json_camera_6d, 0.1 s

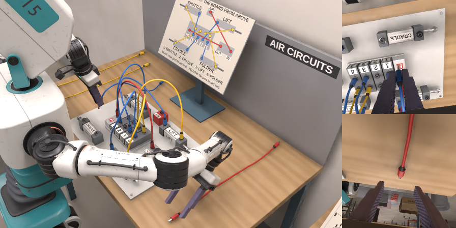R 17 306 1124, -55 83 11, 63 50 -59, 62. L -287 -50 1360, 16 65 74, -61 -52 59, 14. Base. Camera 1000, 0 -77 -64
{"right": {"position": [0.017, 0.306, 1.124], "rotation": [0.545, 0.256, 0.799, 0.635, 0.496, -0.592], "gripper": 0.062}, "left": {"position": [-0.287, -0.050, 1.360], "rotation": [-0.774, 0.550, -0.312, -0.611, -0.524, 0.593], "gripper": 0.014}, "base": [0.000, 0.000, 0.000]}

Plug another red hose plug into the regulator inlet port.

{"right": {"position": [0.017, 0.306, 1.124], "rotation": [0.545, 0.255, 0.799, 0.634, 0.497, -0.592], "gripper": 0.062}, "left": {"position": [-0.257, -0.035, 1.352], "rotation": [-0.730, 0.655, -0.196, -0.621, -0.515, 0.591], "gripper": 0.000}, "base": [0.000, 0.000, 0.000]}
